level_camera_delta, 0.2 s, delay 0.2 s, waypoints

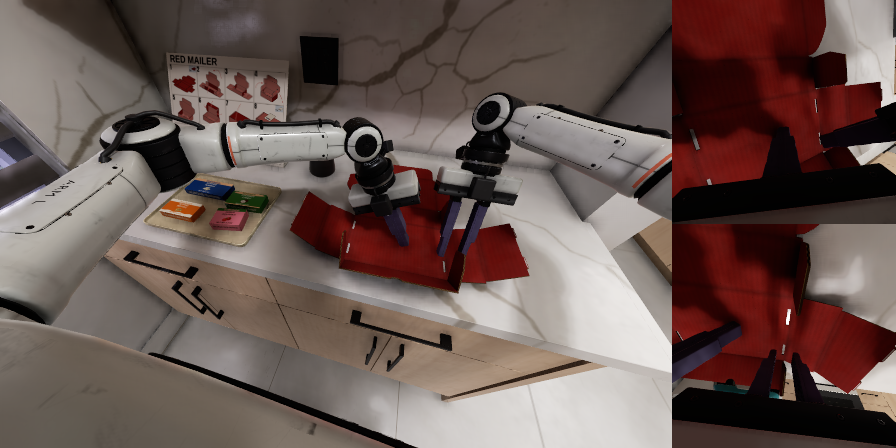R 242 386 273, -12 89 -44, 97 0 -26, 28. L 157 409 324, 45 89 -11, 86 -46 -23, 0. Base. Head 16 48. Camera 1346, 0 74 67, 100 0 0

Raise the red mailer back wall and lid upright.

R520500590547500488500 L498510497499501502501 B500500500 E498499
